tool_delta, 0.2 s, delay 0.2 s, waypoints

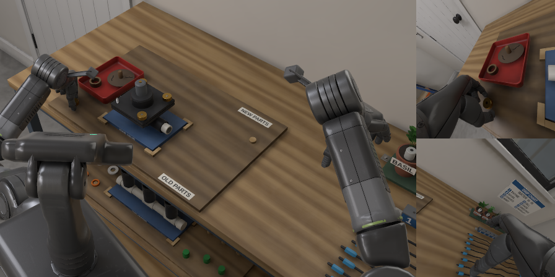R 263 730 675, 0 100 0, 77 0 64, 96, tips 15 -12 123, 21 106 124, 4 106 125, -13 107 122, -28 104 102. L -396 1034 1141, 0 100 0, 8 0 -100, 21, tips 15 -21 125, 16 -71 125, 6 -43 74, -10 -40 66, -21 -39 59. Base. Camera 1061, 0 72 69, 100 0 0

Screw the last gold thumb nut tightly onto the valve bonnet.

R500500500500500500500 L500500499500500500492t500494500i500505500m500500499r500500499l500500499 B500500500
